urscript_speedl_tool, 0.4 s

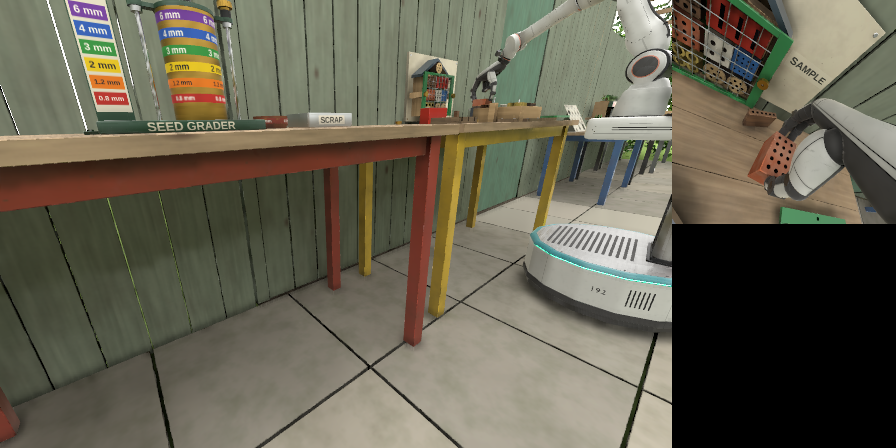R 872 -127 1812, -1 100 0, -46 0 89, 82, tips 21 15 177, 34 118 178, 9 118 178, -14 58 84, -30 58 76. Base. Camera 807, -1 33 94, 100 2 0

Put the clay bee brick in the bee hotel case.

speedl(in_tool([0.124, -0.150, -0.082, 0.02, 0.06, 0.72]), a=5)
rq_move(129)
set_thumb([0.000, 0.000, 0.000])
set_index([0.000, 0.000, 0.000])
set_middle([0.000, 0.000, 0.000])
set_ring([-0.002, 0.001, -0.006])
set_little([-0.001, 0.002, -0.005])
set_base([0.000, 0.000, 0.000])
